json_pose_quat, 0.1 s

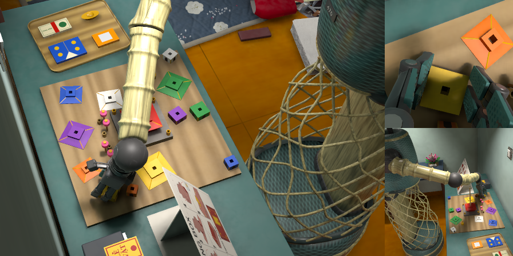R 807 130 44, 32 -17 -93, -47 -88 -1, 52. Camera 821 884 1478, -18 -52 -83, -97 22 7
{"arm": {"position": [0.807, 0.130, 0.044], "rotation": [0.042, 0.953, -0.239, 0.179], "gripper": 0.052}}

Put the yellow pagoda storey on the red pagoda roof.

{"arm": {"position": [0.802, 0.127, 0.062], "rotation": [0.040, 0.956, -0.229, 0.180], "gripper": 0.049}}
